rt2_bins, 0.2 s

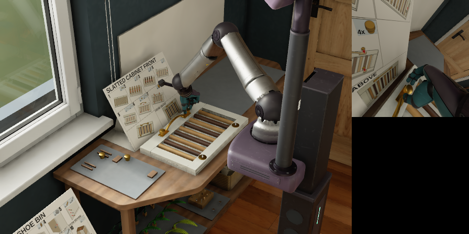R 596 -284 56, 0 -1 -100, 22 -97 1, 30, tips 15 25 124, 24 69 125, 7 69 125, -10 40 63, -22 39 58. Base. Camera -540 1453 1382, 47 -69 -55, -83 -56 -1

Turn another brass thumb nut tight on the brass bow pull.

0 128 129 128 129 129 206 177 128 128 128 128 128 128 128 128 128 128 128 128 128 128 129 128 128 128
